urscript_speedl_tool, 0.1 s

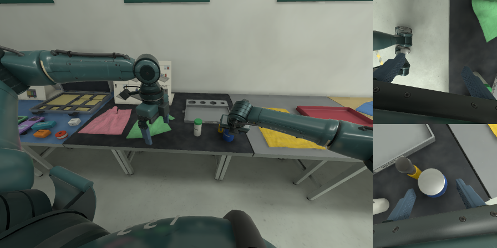R 213 402 440, 18 84 51, 95 0 -32, 79. L -102 302 333, -2 100 -1, 36 1 93, 110. Base. Camera 476, 0 64 77, 100 0 0

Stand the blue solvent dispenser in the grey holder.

speedl(in_tool([-0.001, 0.000, 0.078, 0.00, 0.00, 0.00]), a=5) # right
rq_move(72) # right
speedl(in_tool([0.000, 0.000, 0.000, 0.00, 0.00, 0.00]), a=5) # left
rq_move(0) # left
set_base([0.000, 0.000, 0.00])
